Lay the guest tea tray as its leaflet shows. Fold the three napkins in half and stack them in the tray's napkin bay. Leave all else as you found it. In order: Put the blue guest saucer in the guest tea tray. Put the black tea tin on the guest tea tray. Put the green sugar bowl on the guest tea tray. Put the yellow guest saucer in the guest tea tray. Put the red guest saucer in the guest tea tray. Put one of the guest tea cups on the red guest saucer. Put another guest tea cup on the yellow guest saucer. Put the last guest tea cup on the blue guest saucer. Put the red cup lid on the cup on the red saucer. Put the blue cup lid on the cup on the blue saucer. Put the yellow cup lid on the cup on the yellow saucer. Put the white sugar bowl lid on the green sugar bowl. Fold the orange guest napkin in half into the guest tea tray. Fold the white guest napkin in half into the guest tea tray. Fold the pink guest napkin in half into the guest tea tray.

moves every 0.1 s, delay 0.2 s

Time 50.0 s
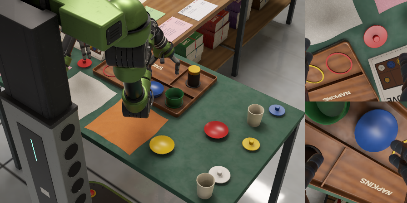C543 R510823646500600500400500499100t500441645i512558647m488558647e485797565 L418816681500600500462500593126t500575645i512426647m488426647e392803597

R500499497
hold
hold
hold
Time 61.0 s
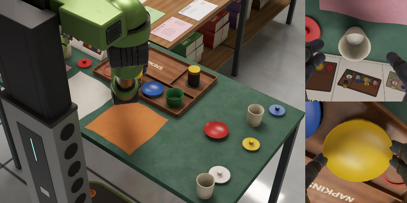C543 R476838662500600500400500500088t500449645i512554646m488554647e473792577 L388820711501600500416500554092t500555646i512445647m488445647e395800623

R500506498t500504500i500497500m500496500
R500506498t500505500i500495500
R500506498t500509500i500493500m500493500
R500507498t500511500i500492501m500492501
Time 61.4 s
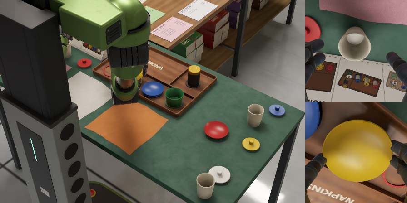C543 R475839662500600500400500500090t500448645i512555647m488555647e473792577 L388820711501600500416500554092t500555645i512445647m488445647e395800623

R500507498500500499500t500508501i500494501m500494501
R500507499t500505501i500496501m500496501
R500506499t500504500i500497500m500497500
R500507499500500500500i500496500m500496500
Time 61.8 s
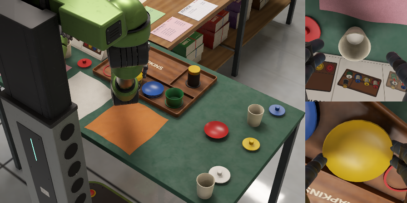C543 R475842662500600500400500500089t500448645i512554647m488555647e473792577 L388820711501600500416500554092t500555645i512445647m488445647e395800623

R500507499t500508500i500493501m500493501
Rt500510500i500492501m500492501
R500502499t500508501i500494501m500494501
Rt500506500i500496500m500496500
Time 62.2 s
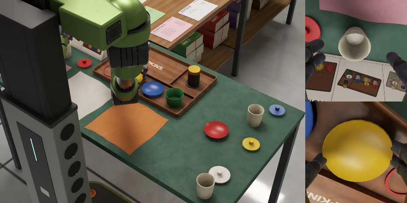C543 R475844662501600500400501500089t500448645i512554647m488554647e473792577 L388820711501600500416500554092t500555646i512445647m488445647e395800623

Rt500505500i500497500
Rm500497500
Rt500504501
Rt500502500i500498500m500498500
Rt500501500i500499500m500499500
Rt500499500i500501500m500501500
Rt500498500i500503500m500503500
Rt500496500i500504500m500504500
Rt500492500i500506500m500506500
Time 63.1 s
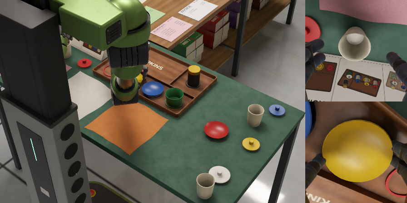C543 R475845662501600500400501500091t500447645i512555646m488555646e473792577 L388820711501600500416500554092t500555646i512445647m488445647e395800623

Rt500488500i500509500m500509500
Rt500491500i500506500m500506500
hold
hold
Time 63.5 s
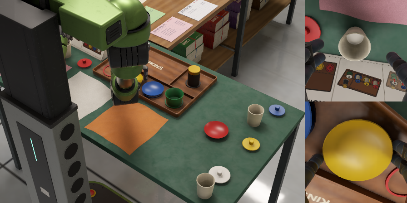C543 R475845662501600500400501500105t500439645i512561647m488561646e473792577 L388820711501600500416500554092t500555645i512445647m488445647e395800623

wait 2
R500490499
R500480499
R501466498
R504457495i500501500
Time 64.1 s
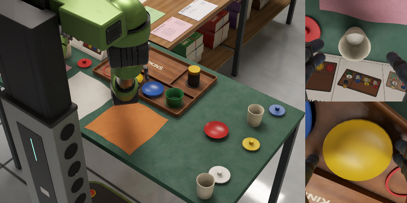C543 R475844662501600500400501500113t500434645i512564647m488564646e473792577 L388820711501600500416500554092t500555645i512445647m488445647e395800623

R513456487500500501500
R524462477500501501500t500499500m500501500
R534475466i500501500
R541487460500502500500t500498500i500501500m500502500
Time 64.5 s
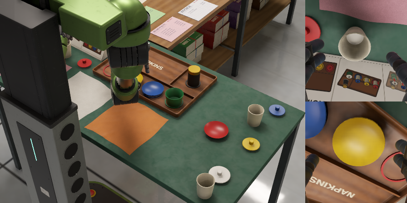C543 R476832661500600500400500500113t500434645i512565647m488565646e473792577 L388820711501600500416500554092t500555645i512445647m488445647e395800623

R544495456
R545499456499502500500i500501500
R545499456499502500500i500501500m500501500
R545500456499502499500t500499500i500502500
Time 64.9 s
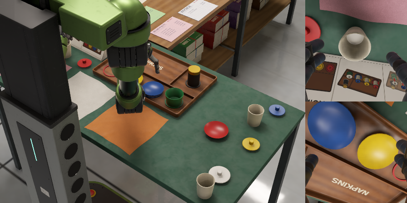C543 R489826650499600501400499502117t500432645i512566647m488566646e478797567 L388820711501600500416500554092t500555646i512445647m488445647e395800623

R545499456500502499500i500501500
R545499456500502499500i500501500m500501500
R546499456500503500500
R546500456t500499500i500501500m500502500
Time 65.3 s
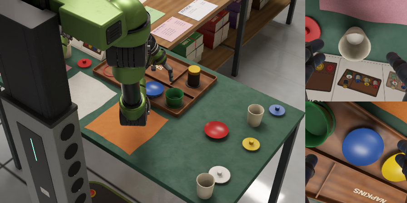C543 R504826636499600500400499504119t500431645i512568646m488567646e482801555 L388820711501600500416500554092t500555645i512445647m488445647e395800623

R545500456500502499500
R545500456500502499500t500498500i500501500
R545499456500502499500
R545499456500502499500i500501500m500501500
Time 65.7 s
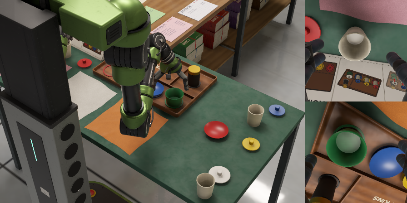C543 R519826622499600500400499506121t500430645i512569646m488569646e484803545 L388820711501600500416500554092t500555646i512445647m488445647e395800623

R545500456499502499500
R545502456499503499500
R545505456500503499500
R545508457500504499500
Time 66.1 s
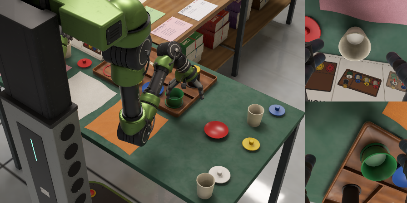C543 R534826608499600500400499508124t500429645i512570646m488570646e483803537 L388819711501600500416500554092t500555645i512445647m488445647e395800623

R544511457500504499500
R543513458500504499500
R539513461500504499500
R534512466
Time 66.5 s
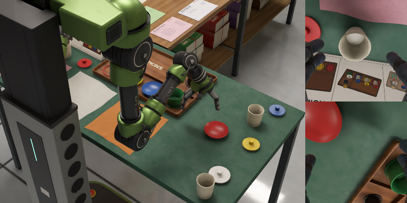C543 R549828594499600500401499512124t500429645i512570646m488571646e482803533 L388819711501600500416500554092t500555645i512445647m488445647e395800623

R526510474500502500500
R519507481499502499500
R511503489
hold
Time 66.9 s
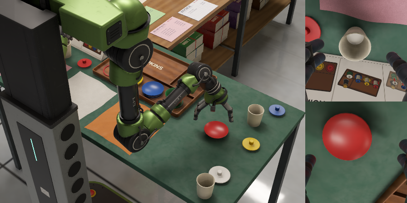C543 R561832583499600501401499516124t500429645i512570646m488571646e481803532 L388819711501600500416500554092t500555645i512445647m488445647e395800623

hold
R500500499500500500500
hold
hold
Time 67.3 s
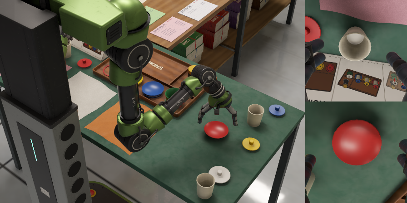C543 R564833580500600500401500517124t500429645i512570646m488571646e482803533 L388819711500600500416500554092t500555646i512445647m488445647e395800623

R500508501
R500516503501500500500
R500523503
R499525502
R500526501
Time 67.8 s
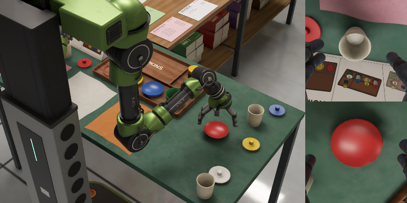C543 R564836581500600500401500517124t500429645i512570646m488571646e481803532 L388819711500600500416500554092t500555646i512445647m488445647e395800623

R499525500
R500518500
hold
hold
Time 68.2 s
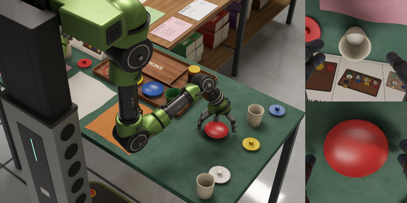C543 R564845581500600500401500517124t500429645i512570646m488571646e480803531 L388819711500600500416500554092t500555646i512445647m488445647e395800623

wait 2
Rt500510500i500491500m500490500
Rt500513500i500487500m500487500
Rt500513500i500488500m500487500
Rt500508500
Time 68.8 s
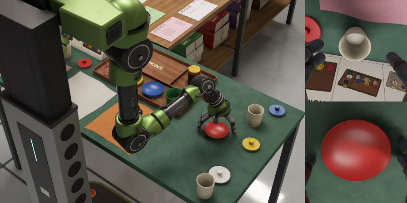C543 R564846581500600500401500517121t500430645i512569646m488569646e480803531 L388819711500600500416500554092t500555646i512445647m488445647e395800623

Rt500505501i500496501m500496501
Rt500504500i500496500m500496500
Rt500504501m500496501
Rt500509501i500494501m500493501
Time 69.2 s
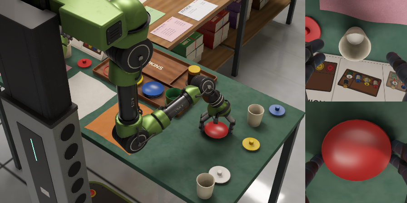C543 R564846581500600500401500517096t500443645i512557646m488556646e480803531 L388819711500600500416500554092t500555645i512445647m488445647e395800623

Rt500514501i500490501m500490501
Rt500514500i500489501
Rt500514499i500488500m500489500
hold
Rt500513500
Rt500512501i500491501m500491501
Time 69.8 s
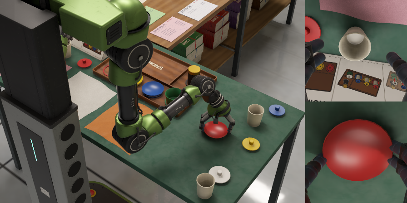C543 R564846581500600500401500517089t500447645i512554647m488553647e480803531 L388819711500600500416500554092t500555645i512445647m488445647e395800623

Rt500508501i500493501m500494501
Rt500506501i500495501m500496501
hold
Rt500509500i500492500m500493500
R499498499t500514500i500489500m500489500
R499491499
R499481499500499500500t500514500i500488501m500489500
R500468499t500511500i500491501m500491500
R499458500500498500500t500508500i500493500m500493500
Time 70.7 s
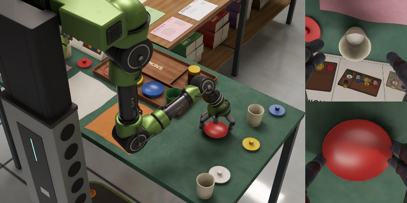C543 R564846581500600500401500517089t500447645i512554646m488553647e480803531 L388819711500600500416500554092t500555646i512445647m488445647e395800623

R491454506499496500500t500506500i500494500m500495500
R481456514499495500500t500505501i500495501m500496501
R468469523499493500500t500504501i500497501m500497501
R460483530500493500500t500504501m500498501
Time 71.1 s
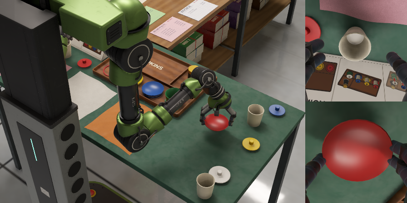C543 R564834582500600500401500515089t500447645i512554646m488553646e482803533 L388819711500600500416500554092t500555645i512445647m488445647e395800623

R454494534500492501500t500505500i500496500m500496500
R452498535500492501500t500509500i500492500m500493500
R451499535500492501500t500514500i500488500m500489500
R452499535501493501500t500515500
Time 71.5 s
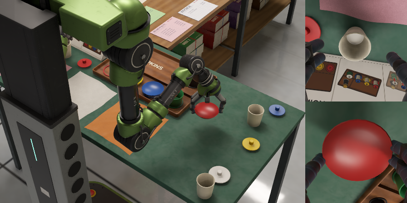C543 R552826591501600500400501507091t500446645i512555647m488554647e481803532 L388819711500600500416500554092t500555646i512445647m488445647e395800623

R452499536501493501500t500512501i500491501m500492501
R452499536501492501500t500508501i500494501m500494501
R452500536501492501500t500506501i500495501m500496501
R451500536500492501500t500504500i500496500m500496500
